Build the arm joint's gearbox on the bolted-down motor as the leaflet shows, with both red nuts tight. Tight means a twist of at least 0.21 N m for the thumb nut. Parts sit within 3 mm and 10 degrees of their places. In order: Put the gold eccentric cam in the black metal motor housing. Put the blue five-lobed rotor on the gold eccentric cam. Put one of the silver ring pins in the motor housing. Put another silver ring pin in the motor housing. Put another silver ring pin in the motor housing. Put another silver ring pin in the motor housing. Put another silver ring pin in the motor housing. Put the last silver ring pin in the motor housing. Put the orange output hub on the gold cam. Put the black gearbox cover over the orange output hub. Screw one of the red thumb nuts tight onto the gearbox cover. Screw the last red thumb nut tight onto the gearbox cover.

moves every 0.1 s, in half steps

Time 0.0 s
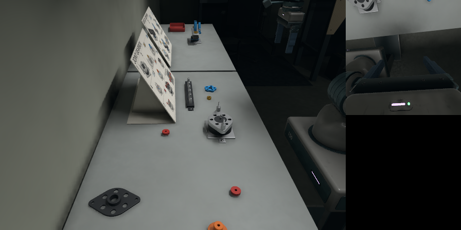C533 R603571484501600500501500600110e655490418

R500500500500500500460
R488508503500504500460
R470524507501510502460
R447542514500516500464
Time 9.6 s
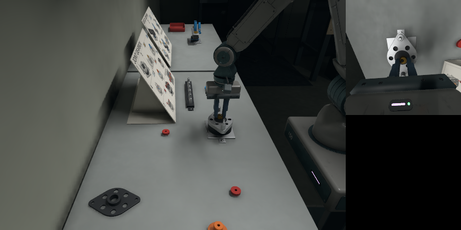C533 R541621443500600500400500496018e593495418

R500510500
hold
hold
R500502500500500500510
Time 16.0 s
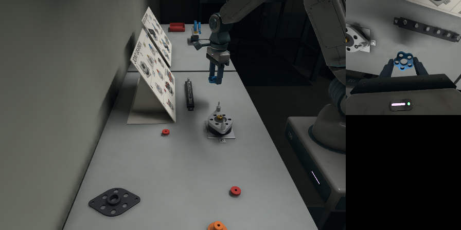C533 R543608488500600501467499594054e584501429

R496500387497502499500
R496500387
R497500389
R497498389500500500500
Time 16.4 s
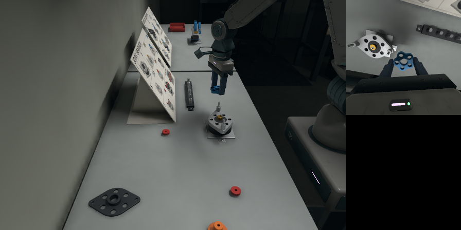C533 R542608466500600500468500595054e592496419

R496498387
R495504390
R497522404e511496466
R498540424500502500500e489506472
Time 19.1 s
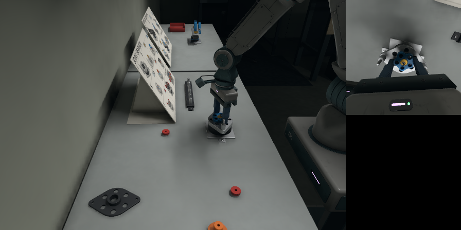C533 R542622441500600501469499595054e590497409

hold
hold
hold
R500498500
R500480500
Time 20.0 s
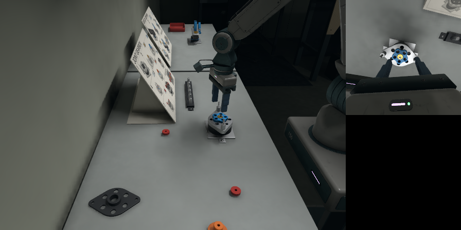C533 R539609445500600500471500596049e597494411

R455476587500512500500
R446498602500514500500
R445502609500514500500
R447506609500514500500
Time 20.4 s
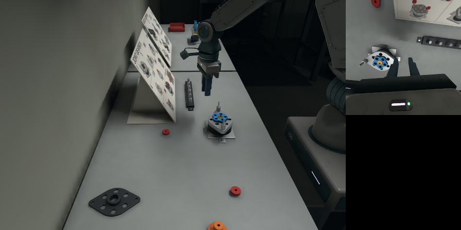C533 R529608466500600500480501598027e585499416

R445510605500514500500
R450530596501512502500e426556545
R457552584501510502500
R473562555501508502500
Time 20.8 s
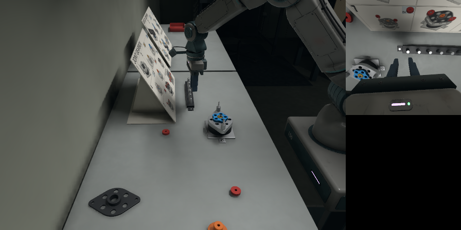C533 R519615484500600499488501599027e570510425

R485558529
R497536508
R500516500
hold
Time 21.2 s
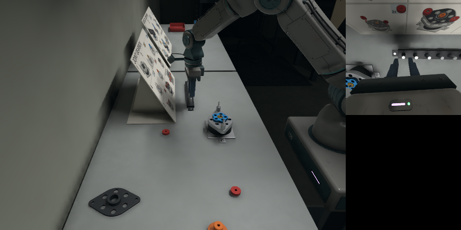C533 R518621486500600500489500599027e566515429

hold
hold
R498514501
R494530501502500499500
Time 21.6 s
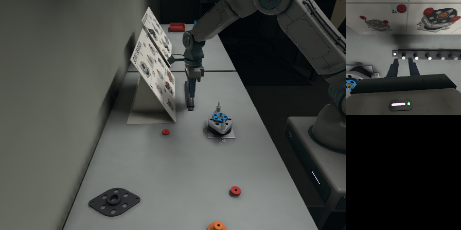C533 R518623486500600500489500599027e566516429

R494536501
R497530499
R502520499
hold
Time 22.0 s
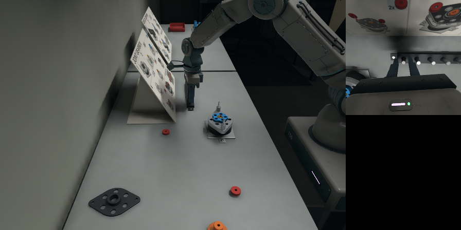C533 R517629486500600500489500599027e563519430

R498502501
hold
R501500502500500500473
hold
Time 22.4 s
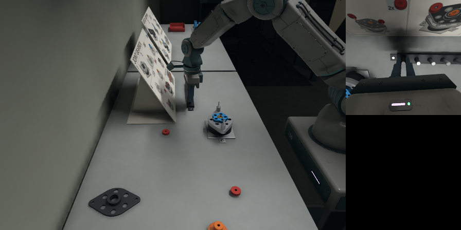C533 R517629486500600500489500599010e563519430

hold
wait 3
R500476500
R499450498
R501418497
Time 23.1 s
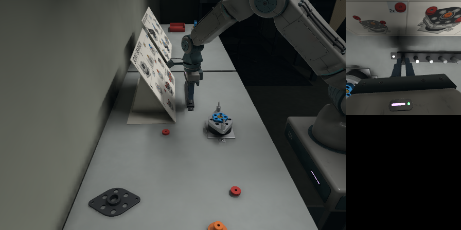C533 R517624486500600501489499599010e565517430

R504404489
R511402471e543456465
R519416445
R528446418
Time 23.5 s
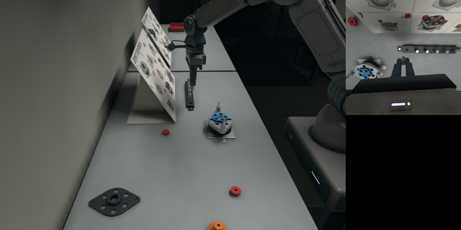C533 R519606481500600501489499599010e574508423

R535474404
R539492398
R538498396
R537498395
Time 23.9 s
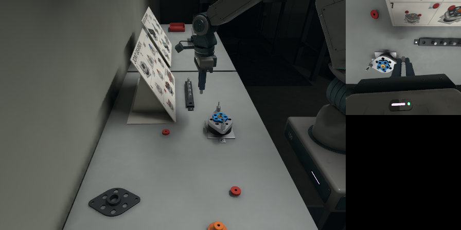C533 R527602461500600501489499599010e587499413

R536504397
R532522412
R526544433
R514554463e483508483
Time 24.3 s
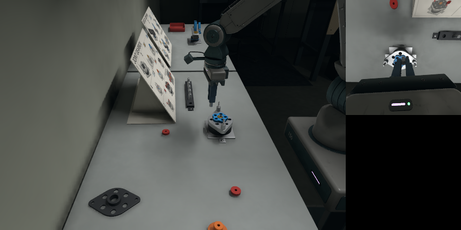C533 R533607443500600501489499599010e595495408

R505548487
R502528499
hold
R500500500
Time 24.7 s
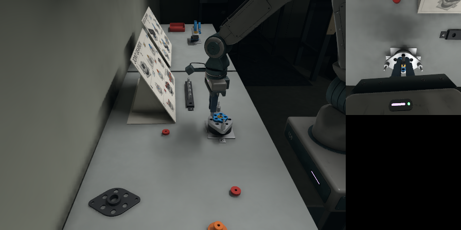C533 R534613441500600500489500599010e591496407

hold
hold
hold
hold
R500504500
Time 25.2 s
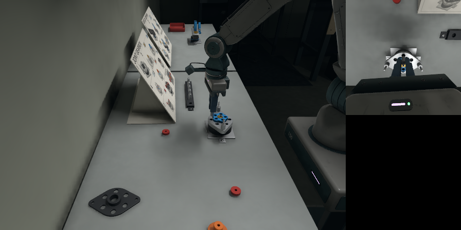C533 R534613441500600500489500599010e591497407

R498508501
R498512501
R498512501
R500512500
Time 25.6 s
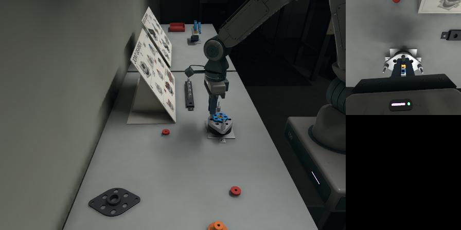C533 R534615441500600500489500599010e589497407

R502510499
R502510499
R500512500
R501512502
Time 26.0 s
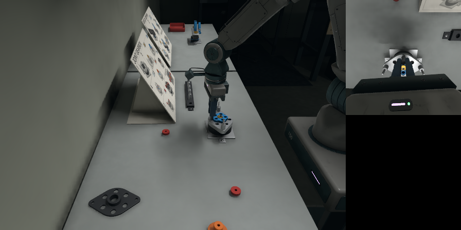C533 R534618441500600500489500599010e588498407

R501512502
R500510500
R500510500
R500506500
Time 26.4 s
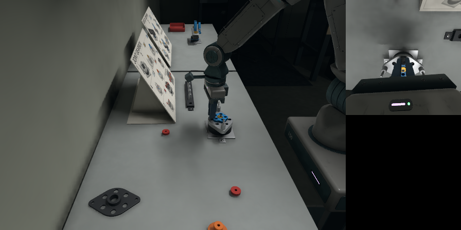C533 R534620441500600500489500599010e586499407

hold
hold
R500504500499500498510
hold
R500502500
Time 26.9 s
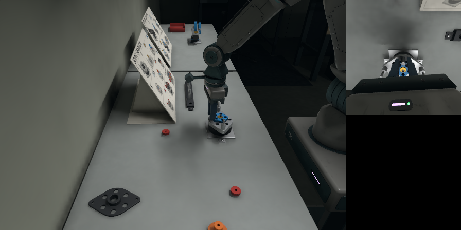C533 R534620441500600500489500599020e586499407

hold
R500486500
R500466500
R497446512
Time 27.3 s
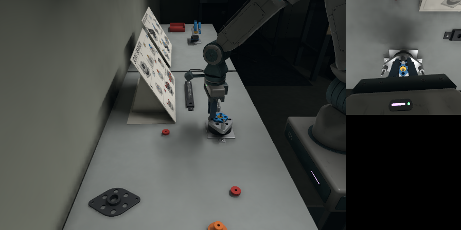C533 R534617441500600500489500599020e588498407

R491436533500502500500
R480448562500504500506
R473474585500506500500
R469496600500506500500
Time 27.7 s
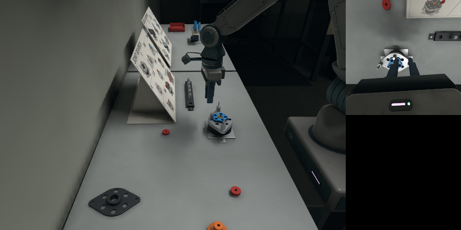C533 R531607452500600500491500600026e589497411

R469502605500506500500e442532536
R469502605500504500500e443536540
R469500605501506502500e446538545
R469504605501506502500
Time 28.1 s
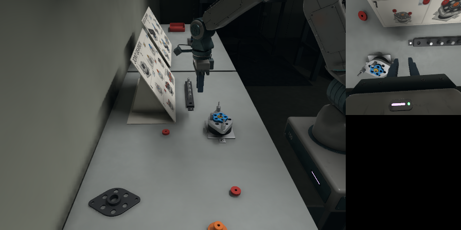C533 R524608473500600500495500600026e577505419

R471510604500506500500
R471528595500504500500
R474550582501504502500
R483560559501504502500
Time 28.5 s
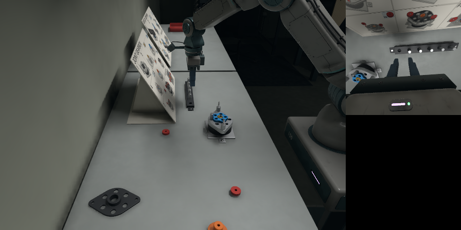C533 R518613492501600499499501600026e567515431

R492554530
R497538508
hold
hold
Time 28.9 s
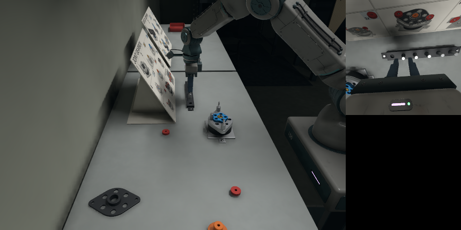C533 R517621496500600500500500600026e563520435

R500500500
hold
R500502500
R502514499
R502528499
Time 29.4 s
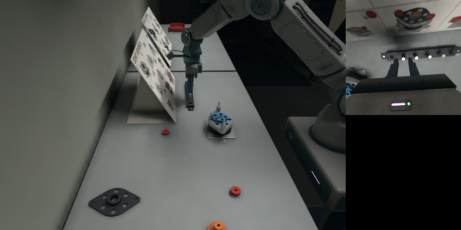C533 R517623496500600500500500600026e563520435

R503536501
R501530502
R500518500
R500510500
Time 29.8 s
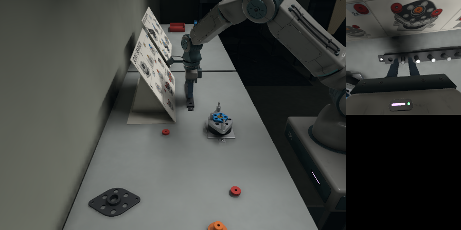C533 R517628496500600500500500600026e561522436

hold
hold
hold
R499500498500500500474
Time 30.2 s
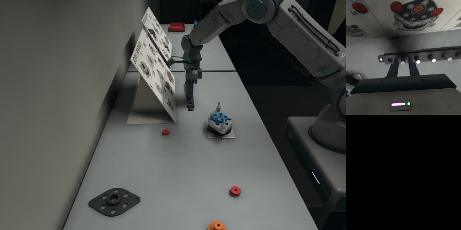C533 R518628496500600500500500600023e561523436

hold
hold
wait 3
R500474500
R500446500
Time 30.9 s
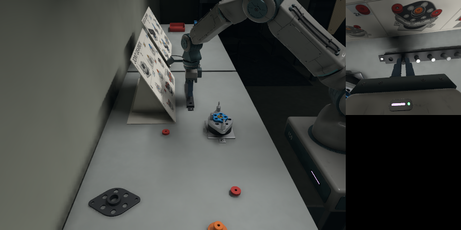C533 R517625496500600500500500600010e562522436

R503414496e524466476
R506400489
R514402465
R527418439
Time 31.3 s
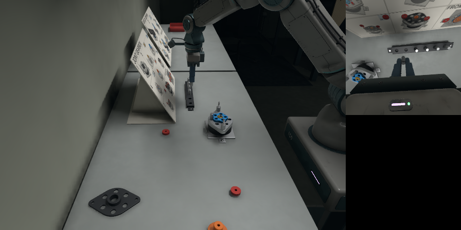C533 R520607492500600500500500600010e568513430

R536450412
R541478399
R543496394
R545498393
